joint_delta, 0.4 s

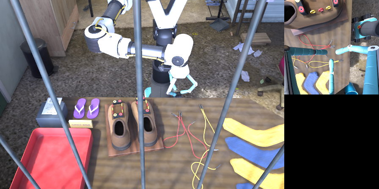R joints 83 31 -86 97 -97 91 111, 487 -38 948, 0 0 -100, -71 71 0, 29, tips 0 -21 168, 18 10 168, -18 10 168. Torso joints 398. Base. Camera 1298 -305 1835, -69 8 -72, 14 99 -2

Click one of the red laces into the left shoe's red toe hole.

R424491463466428426485483t500508496i490495495m510495495
